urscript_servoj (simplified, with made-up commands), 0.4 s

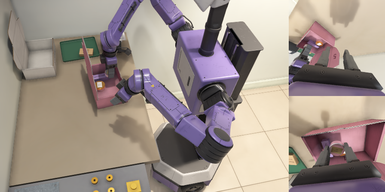R joints 145 29 41 110 -30 -76 65, 470 -144 96, 7 -1 -100, -13 99 -1, 46. L joints 135 55 68 125 -56 -70 46, 462 104 183, 42 -36 -83, 67 74 1, 44. Torso joints 602. Base. Camera 526 818 1047, -16 -62 -77, -98 20 4
right: servoj([2.5313, 0.5138, 0.7162, 1.9151, -0.5246, -1.3216, 1.1417])
right: rq_move(131)
left: servoj([2.3574, 0.9678, 1.1949, 2.1821, -0.9804, -1.2263, 0.8031])
left: rq_move(135)
set_torso([0.602])
set_base([0.000, 0.000, 0.0000])

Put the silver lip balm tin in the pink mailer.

right: servoj([2.3972, 0.4737, 0.6715, 1.9601, -0.7169, -1.1151, 1.1651])
right: rq_move(139)
left: servoj([2.3579, 0.9713, 1.1948, 2.1859, -0.9823, -1.2253, 0.8035])
set_base([0.000, 0.000, 0.0002])
